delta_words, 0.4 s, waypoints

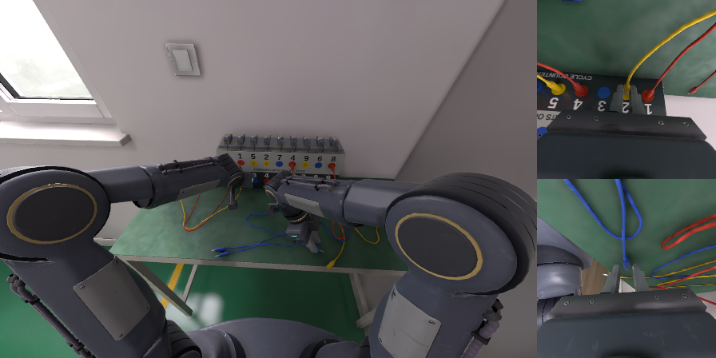R 140 505 277, 47 86 -21, 41 1 91, 22. L -105 473 506, 3 79 61, -100 0 6, 10. Base. Camera 1334, 0 66 75, 100 0 0

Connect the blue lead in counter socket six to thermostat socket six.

R down 14 near 1 tipaway 0 close 22 L right 1 down 5 away 27 tipaway 3 close 10
